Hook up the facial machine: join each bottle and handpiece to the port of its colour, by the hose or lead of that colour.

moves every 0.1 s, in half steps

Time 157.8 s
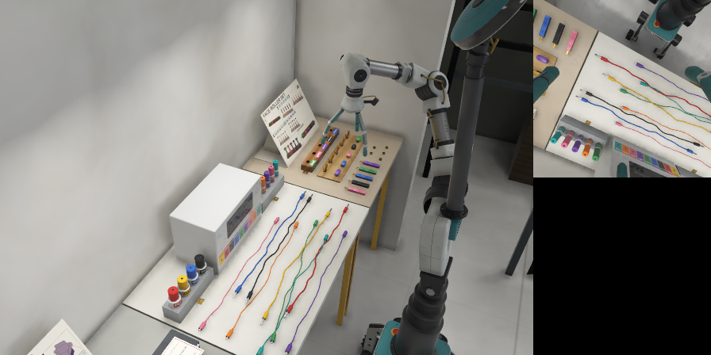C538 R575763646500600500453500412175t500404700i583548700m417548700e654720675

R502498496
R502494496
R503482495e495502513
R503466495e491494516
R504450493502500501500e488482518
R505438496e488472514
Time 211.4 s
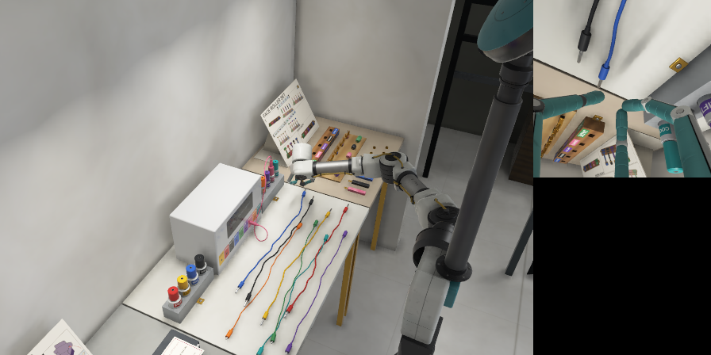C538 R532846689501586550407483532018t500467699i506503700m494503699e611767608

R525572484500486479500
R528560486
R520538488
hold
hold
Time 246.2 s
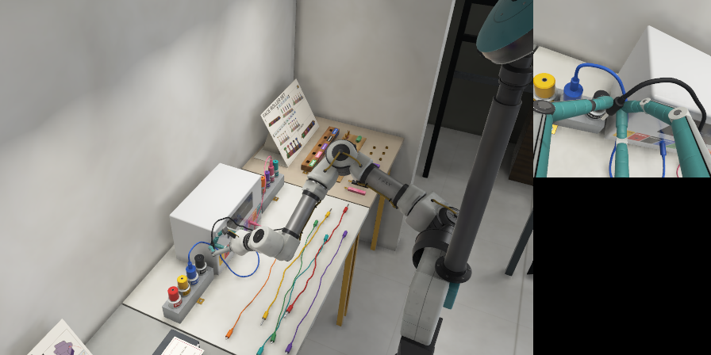C538 R451814561436556552563500578006t500481698i503503700m496502700e559733578

R427510534521486507500
R428518532512492504500
R440520527
R461516518
hold
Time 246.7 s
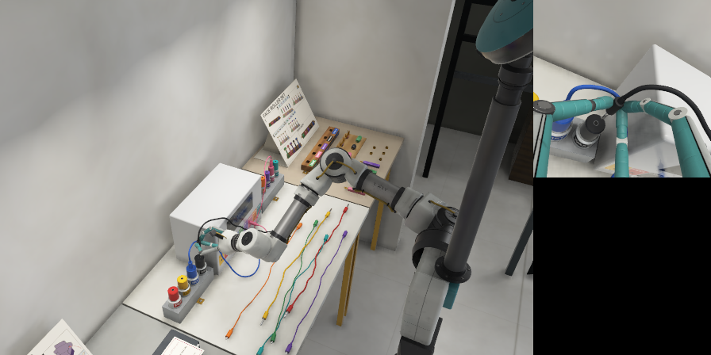C538 R438817567432551553559495580006t500481698i503503700m496502700e555738574

hold
hold
hold
R498508495501500494500
R498518492501500489500
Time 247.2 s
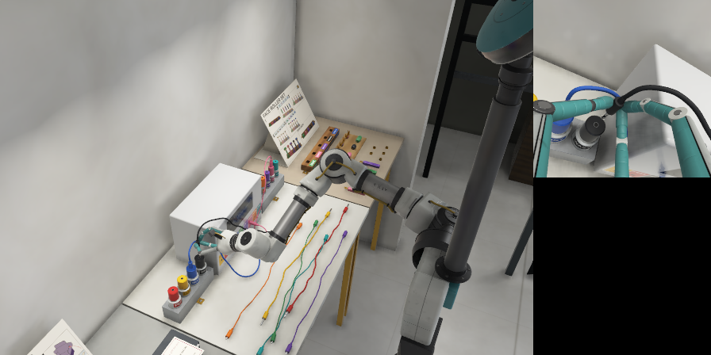C538 R438818567433552553559495581006t500481698i503503700m496502700e555739574

R498526492501500489500
R499526493
R500524496
R502524496
R502526496
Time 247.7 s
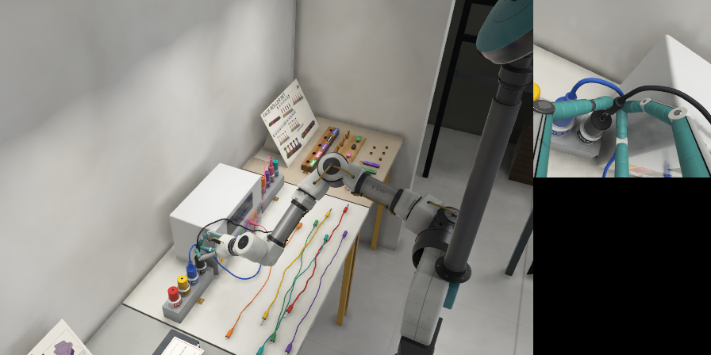C538 R438824567435554553559492580006t500481698i503503700m496502700e553741572

R502528496500502500500
R498528495500516500500
R498528492500526500500e464526453
R501530494501512498500t500520493i471482483m530483483
R504530502499488497500t500523492i467480481m533481481
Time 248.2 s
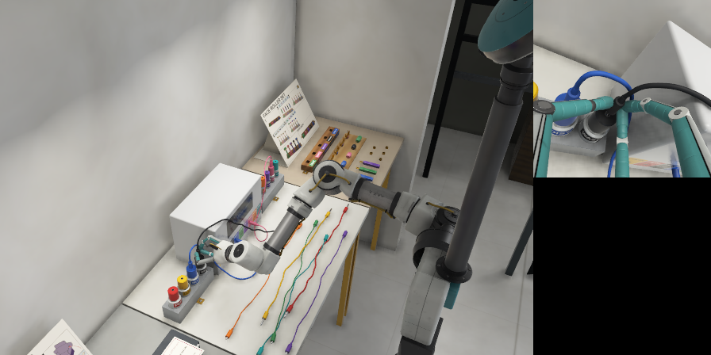C538 R437828566439554558565492575005t500481698i504503700m497502700e549745567

R506524510501466498500t500526490i464478477m536479477
R510524515499460497500t500527490i462477476m537478476
R507526508499480497500
R503526499499508497500t500526490
R500528491500532496500
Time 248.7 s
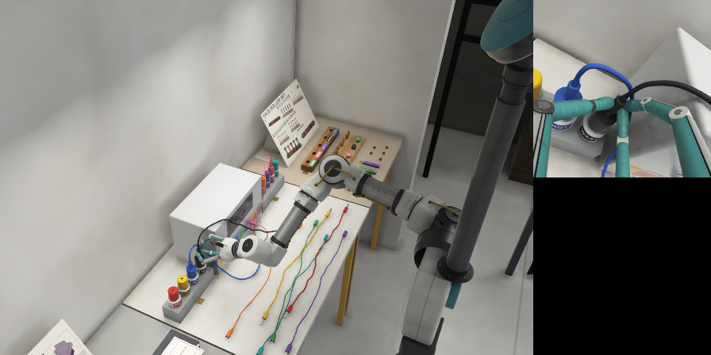C538 R438829567432553550556493583005t500482697i505503700m499502699e554744574

R498530487500540496500
R500528496500520496500m535478477
R505528503500492496500
R509526514500468496500i459477475
R508526515498460495500
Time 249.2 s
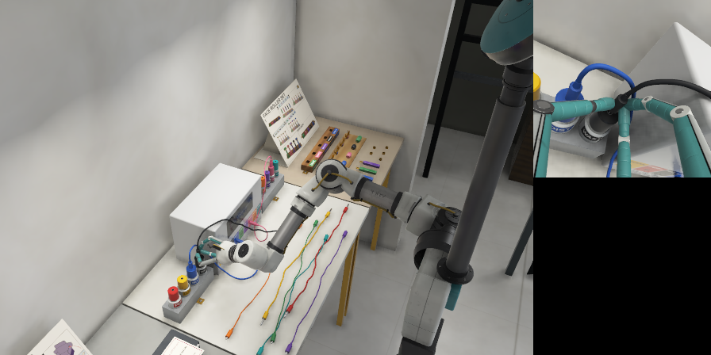C538 R438830567433553552558493581006t500483696i507503701m501503699e551746570

R506524510498482495500
R504524500498506495500
R499510493500518496500
R499502493
R500500496
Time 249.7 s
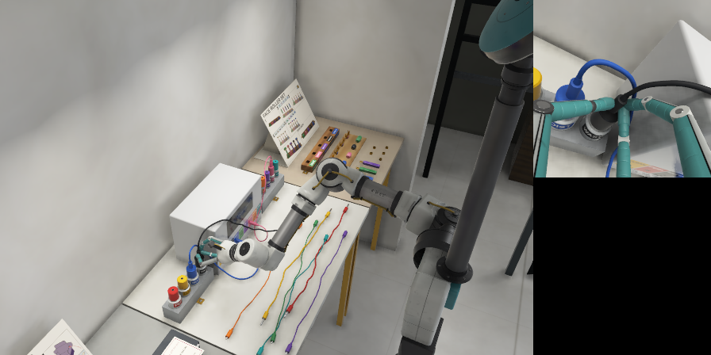C538 R438831567434554552558493581005t500483696i507503701m500502699e552746571

hold
hold
hold
Rt500489500i499500499m494501501
hold
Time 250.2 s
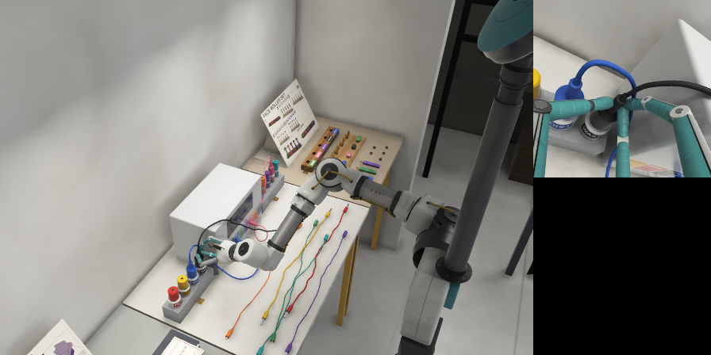C538 R438831567435554553559492581009t500478696i507503700m497502699e552745571

Rt500489500
Rt500491501
Rt500498501
Rt500502501i498498499
Ri497497498
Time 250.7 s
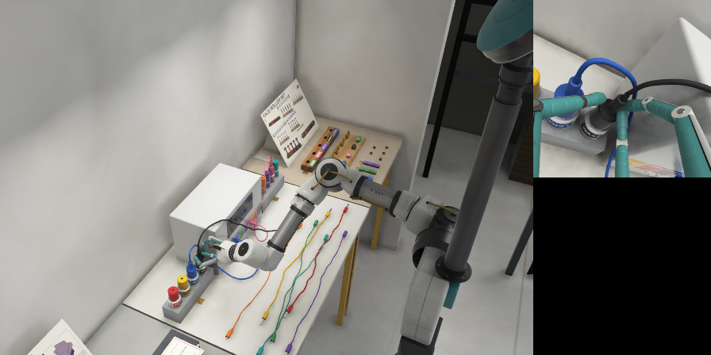C538 R438832567435555553559492580016t500470697i506504700m494503700e552745571

Rt500502500
Ri497497498
hold
Ri498498499
Ri499498500
Ri500499501
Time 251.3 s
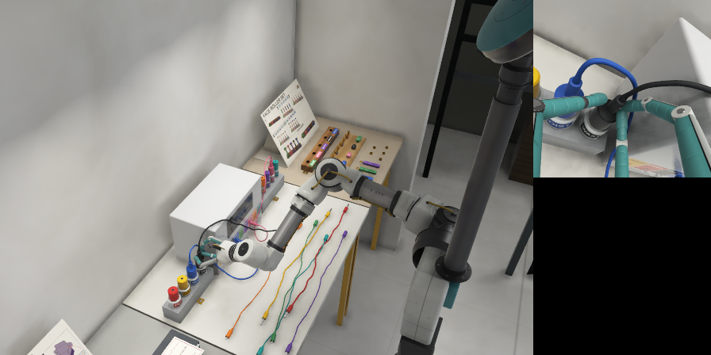C538 R438832567435555553559492580015t500471697i505503699m494503700e552745571

Ri500499502
Ri500499502
Ri500499501
R501496498i499499499
R502484496499500506500i500499497
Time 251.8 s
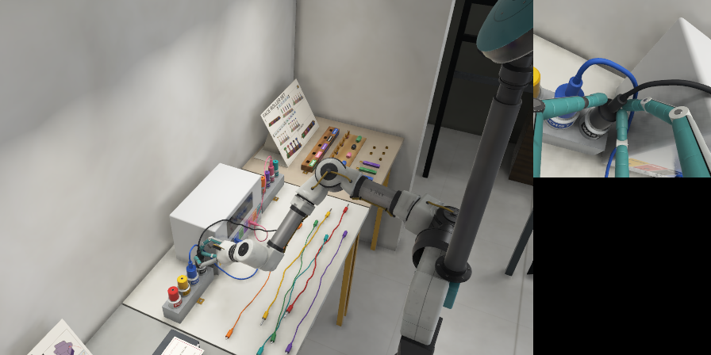C538 R438832567435555553559492581015t500471697i506503701m494503700e552745571

R504470497496500512500i502501497
R501460494494500515500
R500458491494500515500i501500498
R499470490i499499500m501499499
R498482492499500506500i499499501m502498498
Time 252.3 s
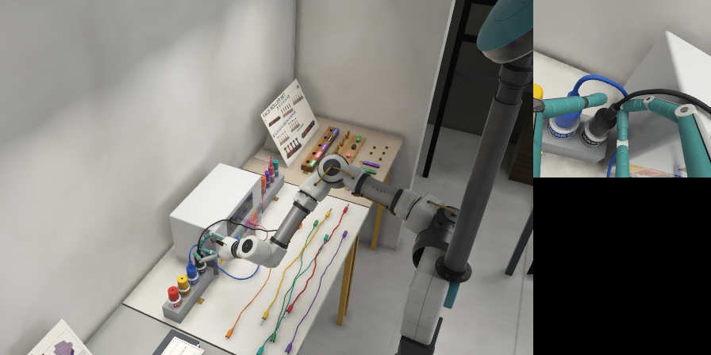C538 R438825566431551551559500581016t500471697i507504698m494504700e554744574

R498492495i499499502m503497498
Rt500499501m502498499
Rt500497501m500500501
Rt500497502m500501501
Rt500508502
Rt500505503i500499500m500501500
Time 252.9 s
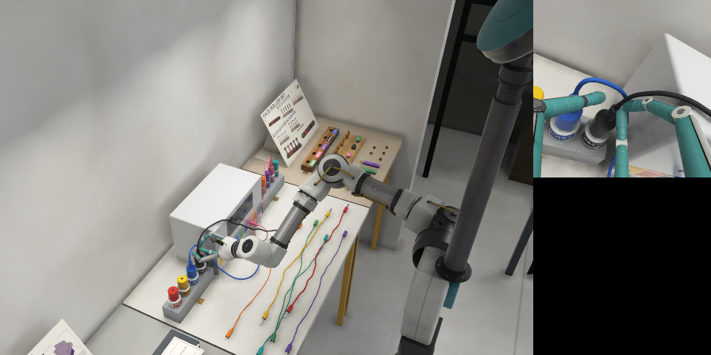C538 R437825566430550551559500581016t500471700i506504700m494503700e554744574

Rt500508502
Rt500510500
Rt500512499
Rt500513499
Rt500509499
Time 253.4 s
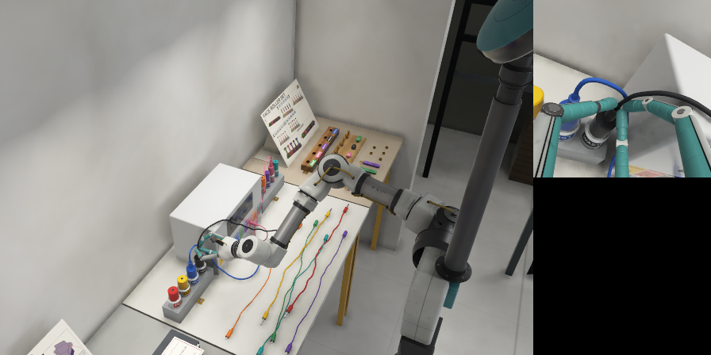C538 R437825566430550551559500581005t500488701i506505700m494503700e554744574

Rt500507499
Rt500510497m501499500
Rt500513496m501498500
Rt500515494m501496499
Rt500514494m501493498
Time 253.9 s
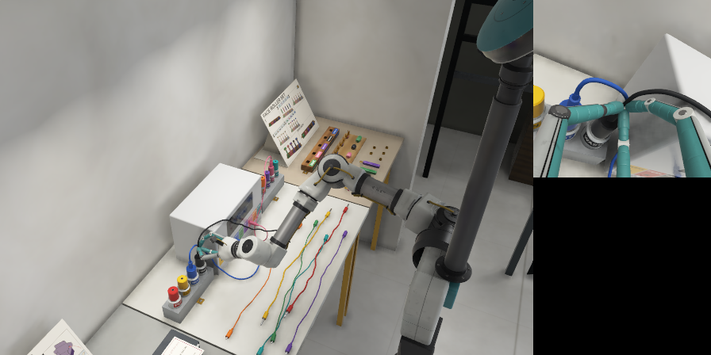C538 R437825566430550551559500581001t500497698i507508701m495505700e554743574

Rt500510495m501491498
Rt500506498m500495499
Rt500502500m500497500
R501498498t500498501m500498500
R501506498t500497501
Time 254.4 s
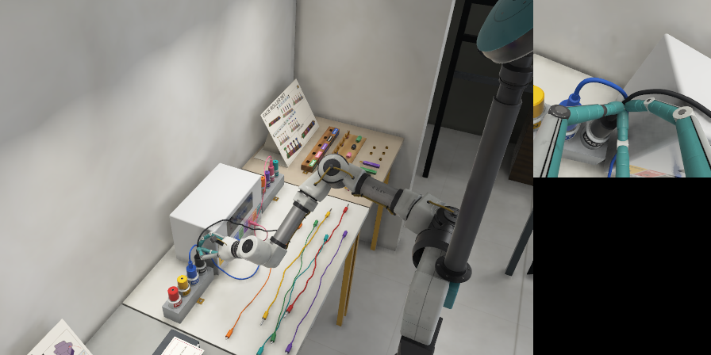C538 R437825566430550551559500581002t500495699i507506701m494504700e554743574

R501514498t500497501
R502520496t500497502
R500522496
R499524497m496499501
R500530500t500499500m494499502
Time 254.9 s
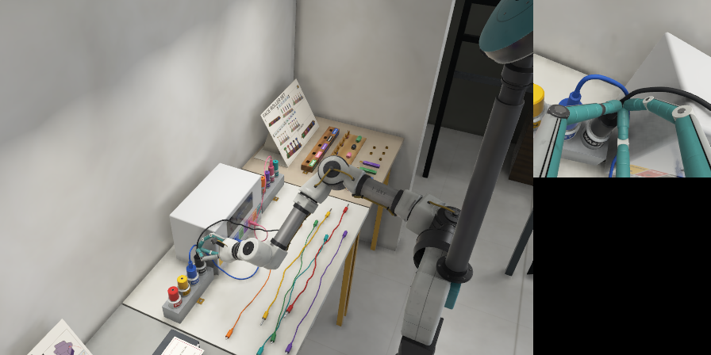C538 R438826566430549552559500581001t500493700i508505700m497503699e554745573

R500534500m492499502
R500534500t500500499m490498503
Rt500501499m488498503
hold
R501518498
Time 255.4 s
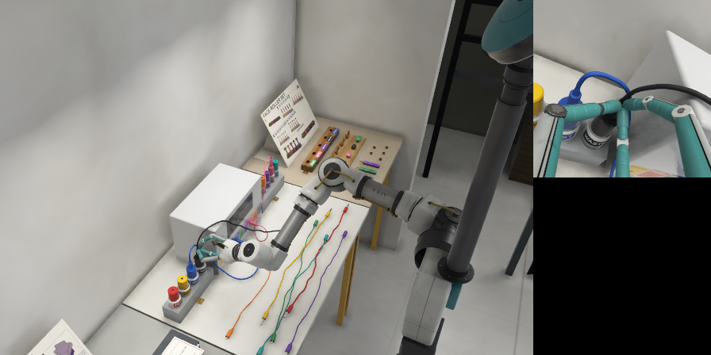C538 R438827566429548552559501581001t500492699i508504700m497503698e554747573

R499508497
R499506497t500503501m495501503
Rt500505501m493501504
Rt500505502m491501505
Rt500505501m489500505
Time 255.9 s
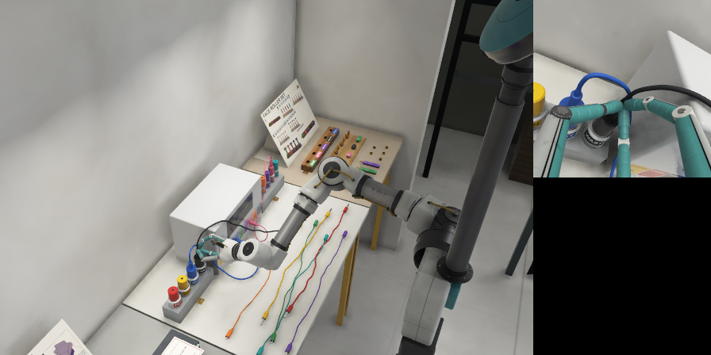C538 R438827566430549551559500581001t500495701i507505700m497505700e554746573

Rt500504499m487499504
Rt500502497m485497503
Rt500485500m497497498
Rt500485500m495497498
Rt500481502m493498499
Rt500478502m498500500
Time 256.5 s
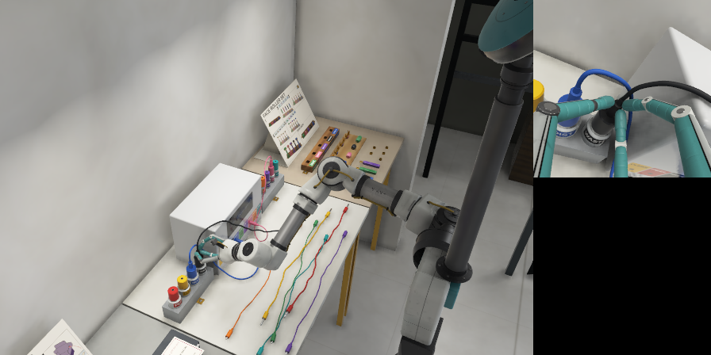C538 R438828566430550551559500581012t500479701i506503700m492502698e554746573

Rt500486501m501502502
Rt500496500m505503503
Rt500503500m508503502
Rt500504500m509501501
Rm506498499
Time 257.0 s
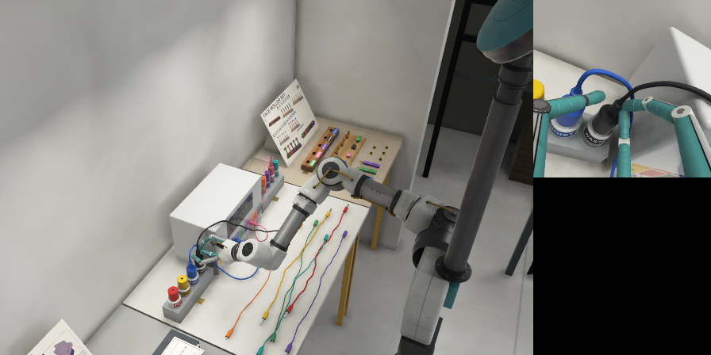C538 R437828566430550551559500581018t500469702i507504700m496506702e554746573

Rt500501499m500497498
Rt500500498m498497497
Rm498498498
Rm498497498
Rm499496498
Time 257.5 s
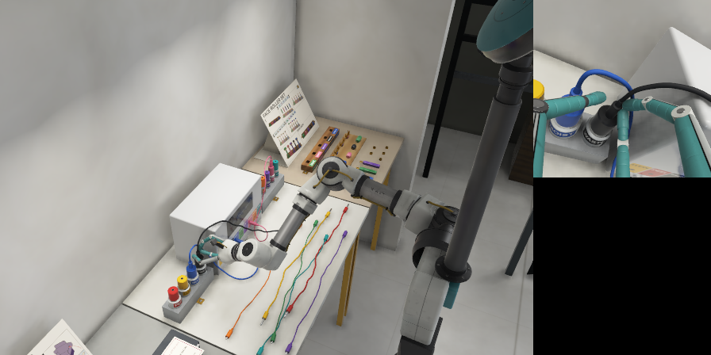C538 R437828566430550551559500581017t500469700i507503700m494504700e554746573

Rm499496498
Rm500496499
Rm501496500
R504496493m502497502
R521490482m503498502
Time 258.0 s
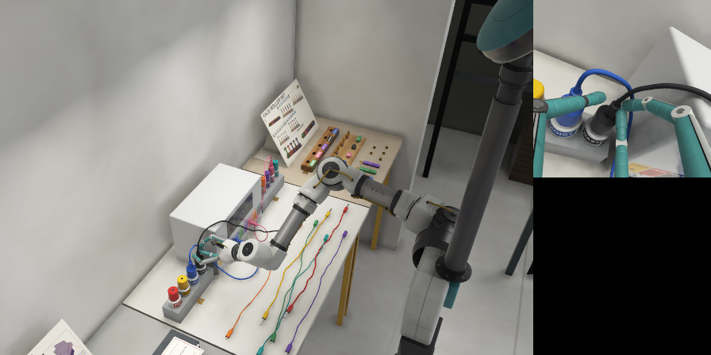C538 R438828566430550551559500581017t500469700i506503700m494502700e554746573

R542482468m503499502
R569474453496504503500m504499500
R584468445488512505500m501501499
R588466445469530515500m500501498
R582470449449548523500m499501498
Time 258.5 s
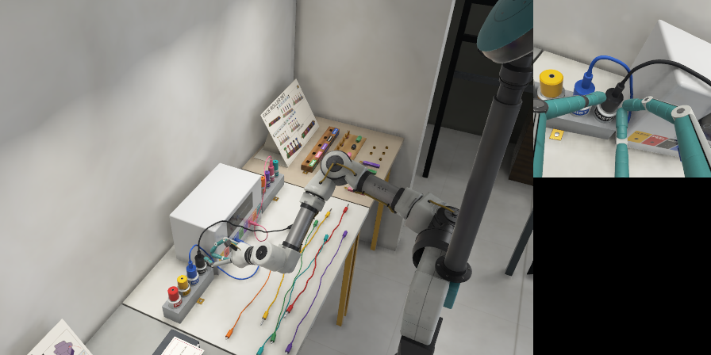C538 R451823557432552552565510575016t500469700i507503700m495502700e556742576

R575474463434564530500e519522524
R567476477426572533500e522530530
R566476495426578535500
R569476510431582535500
R575476529435584536500
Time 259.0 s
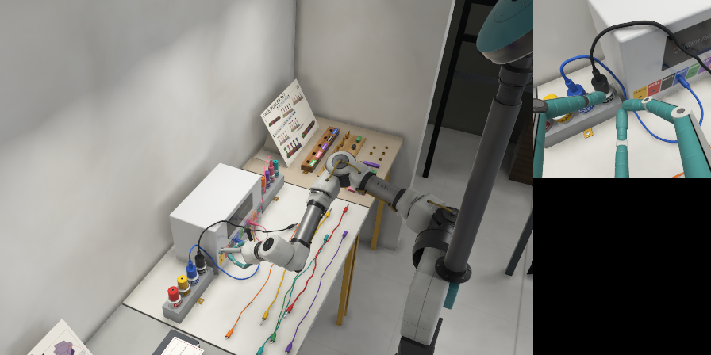C538 R466820555446564554583553520017t500469700i507503700m494503699e561748582

R577476542437586537500
R576476552440588536500
R573478558443590538500
R569480558447594535500
R566480558451596537500
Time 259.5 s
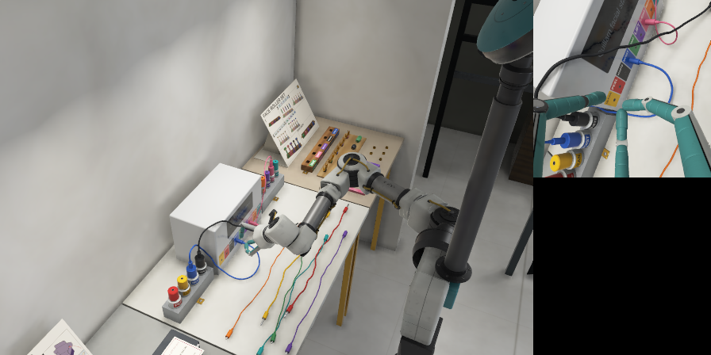C538 R482817566462575554557565450017t500469700i507503700m494503699e572756592

R564484557456598535500e546526532
R561488560460598535500e540510526
R554492563463600535500e540494526
R548496567466602534500e540480526
R543502571470604534500e534484521
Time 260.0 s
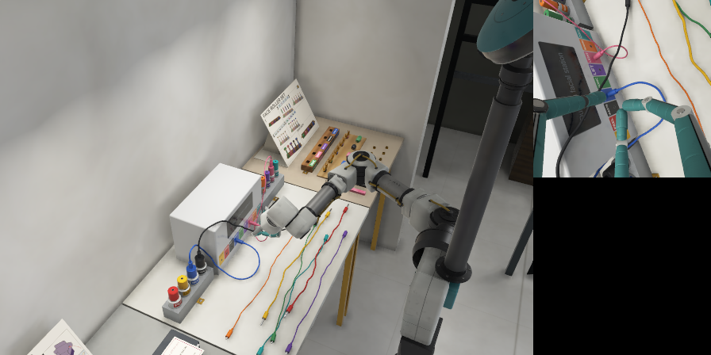C538 R494816579479583552494552415017t500469700i507503700m494503699e580757597

R537508575475606534500e529476518
R529514577477606533500e526484514
R525520580480608532500e523498512
R522524582486608531500e512510507
R519528583491608529500
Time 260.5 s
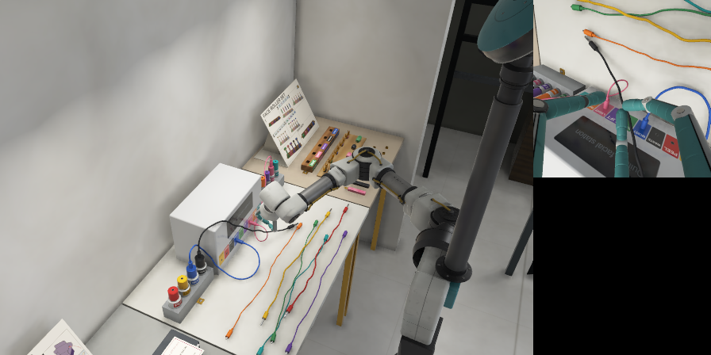C538 R501820595497587548428532439017t500469700i507503700m494503699e585755600

R516528584494610528500e498516499
R516528584498610529500e496502498
R516528584503610529500e491506495
R518528585508610527500e486510492
R517530586512610525500
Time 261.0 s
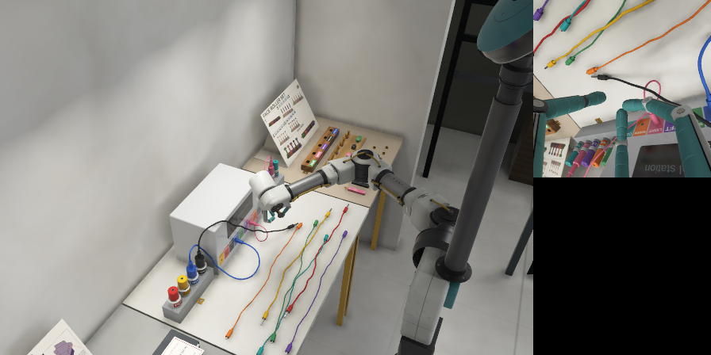C538 R505826612516589543401515507017t500469700i507503700m494503699e584757599

R515530585513608523500
R516532584518608521500
R518534580524608520500
R518538576526608519500
R518546571527604517500e448532461
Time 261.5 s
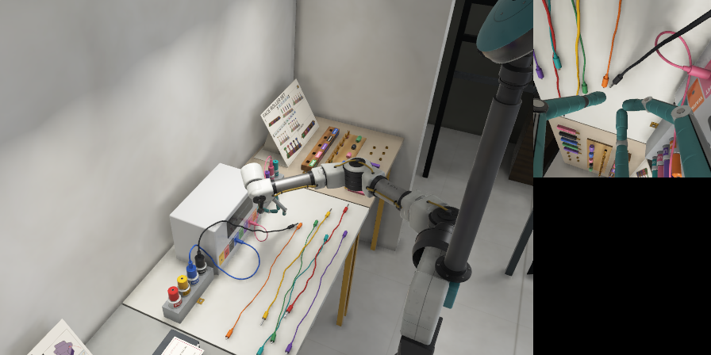C538 R509833628534587535432497573017t500469700i507503700m494503699e577763595

R522562569525582513500e455532465
R526582566519556508500e466542466
R527594555e478548474
R528596545505512503500
R522584530504504502500
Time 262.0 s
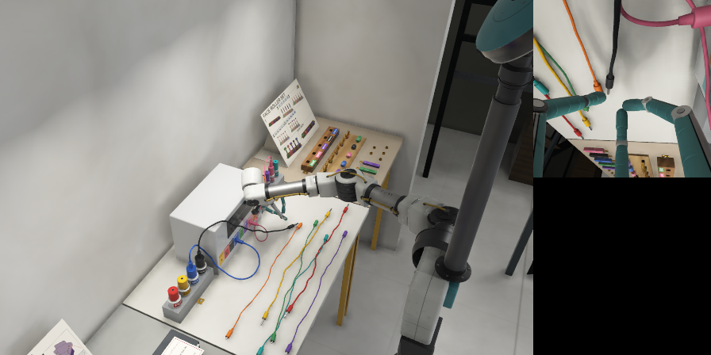C538 R514850640541586531459487590017t500469700i507503700m494503699e571771589

R519568519
R510542510
R505522503
hold
hold
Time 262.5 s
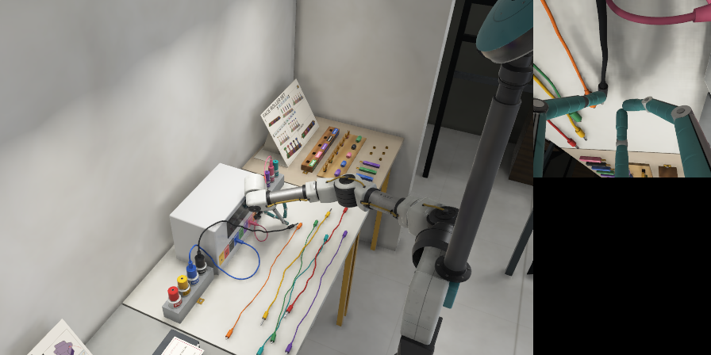C538 R515858642541586532459486590017t500469700i507503700m494503699e571775588

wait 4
R503496495
hold
hold
hold
R503496495496498498500
R504496493495496497500
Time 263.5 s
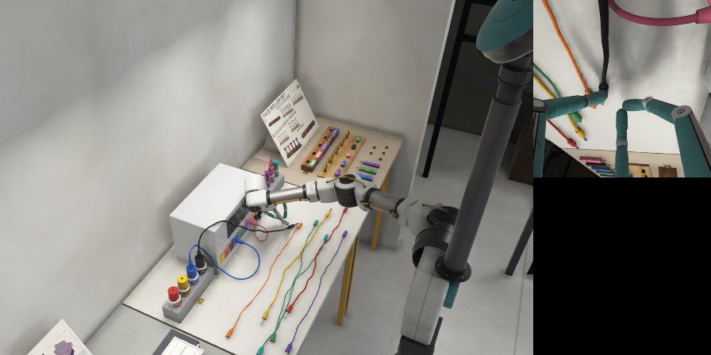C538 R516858642541586531458487590017t500469700i507503700m494503699e571775588

R504498493493494496500
R504498493493494496500
R504498493
hold
hold
hold
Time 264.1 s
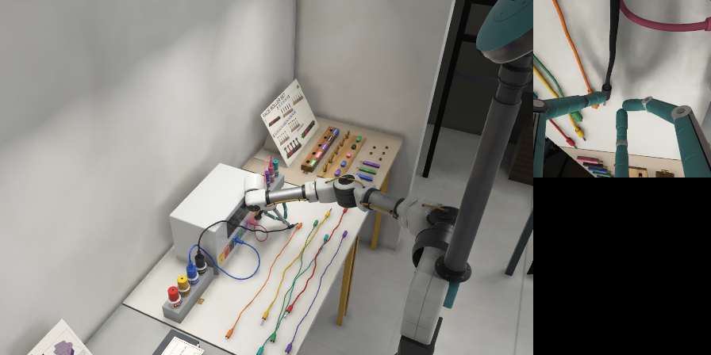C538 R516858641542586529456491589017t500469700i507503700m494503699e570775587

R503478490500494500500
R505462487500486500500
R506454480500478500500
R508462477500472500500
R506488476500470500500
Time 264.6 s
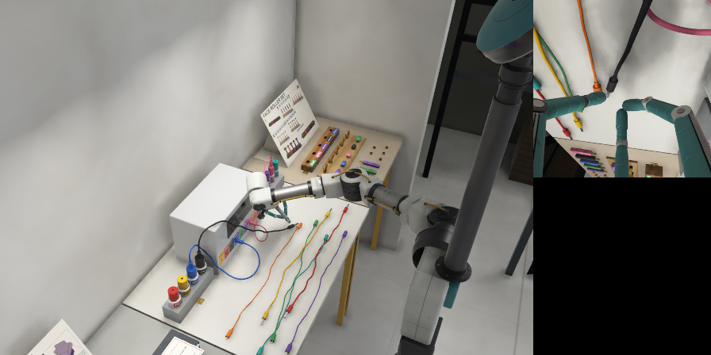C538 R516852639538586534445491583017t500469700i507503700m494503699e576773592

R506512476500472500500
R507530479500476500500e525508513
R505532482500480500500
R502524488
hold
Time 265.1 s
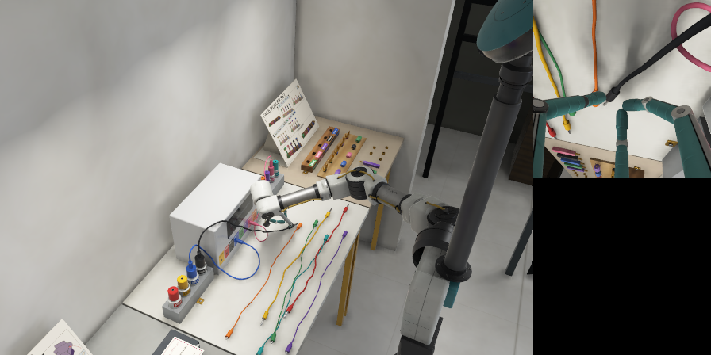C538 R516858637533586539434491574017t500469700i507503700m494503699e582774596

R502504496
hold
hold
hold
R507508504500504500500
R514520512500510500500
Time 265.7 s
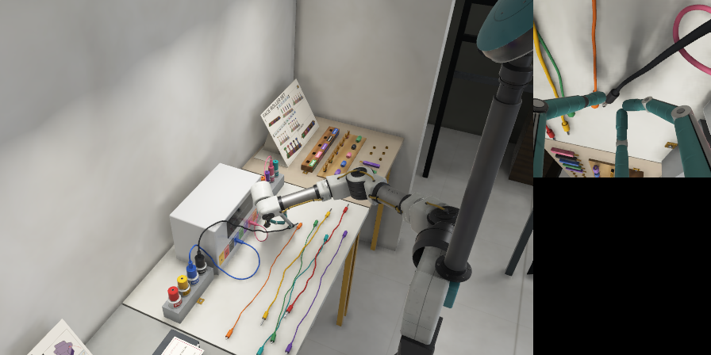C538 R517858637532586539434491574017t500469700i507503700m494503699e582774596

R518534517500514500500
R518538517500514500500
R514536512500510500500
R509530505
R506518501
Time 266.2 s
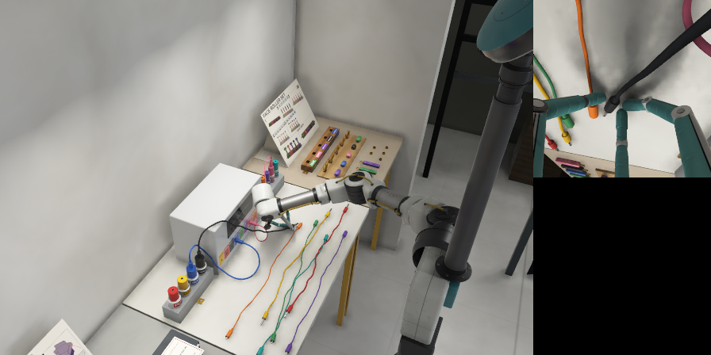C538 R520866640536586536440492579017t500469700i507503700m494503699e581778594

R503508499
Rt500499499
Rt500498499i499499499
Rt500497500i498499499
Rt500497501
Rt500500501i498499500m502499500
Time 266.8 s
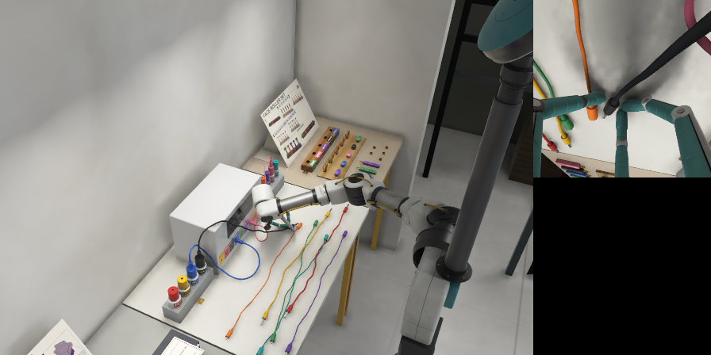C538 R520866640536586536440492580016t500469699i505503699m494503699e580778593

Rt500503501i497498500m504498500
hold
Rt500504501i497499500
Rt500504500
Rt500505500
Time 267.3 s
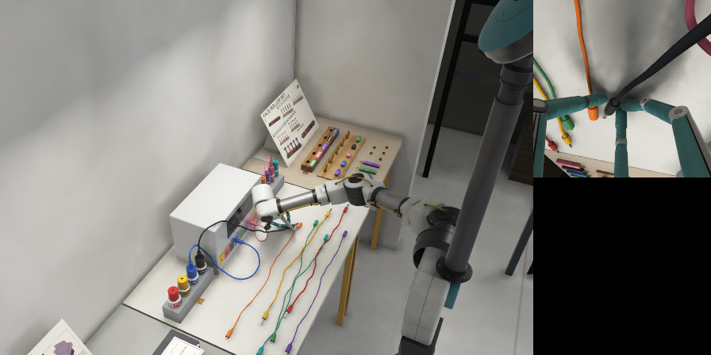C538 R520866640536586536440492580013t500472699i505502700m495501700e580778593

Rt500505500
hold
Rt500505500
Rt500505500
Rt500505500
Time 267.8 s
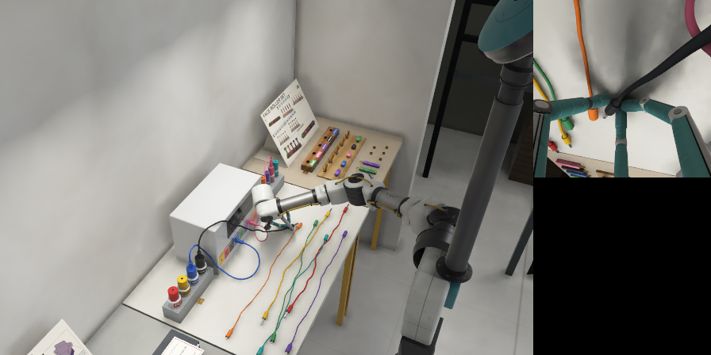C538 R520866640536586536440492580010t500476700i505502700m495502700e580778593

Rt500506498i491496496m510496496
Rt500517494i477488488m524488488
R503496499t500527490i465481479m536480478
R501486498t500528490i463480477m538479476
R502468496502492501500
